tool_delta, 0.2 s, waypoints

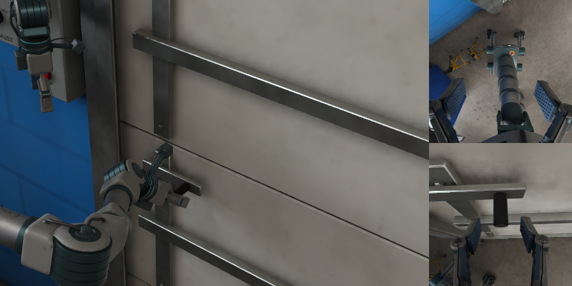R -62 1054 1318, 43 67 60, 81 0 -58, 58. L -362 850 1401, 0 100 0, 39 0 -92, 96. Camera 2052, 2 56 83, 100 -4 0

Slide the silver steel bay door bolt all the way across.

R506499516499499501460 L499501500500500500500
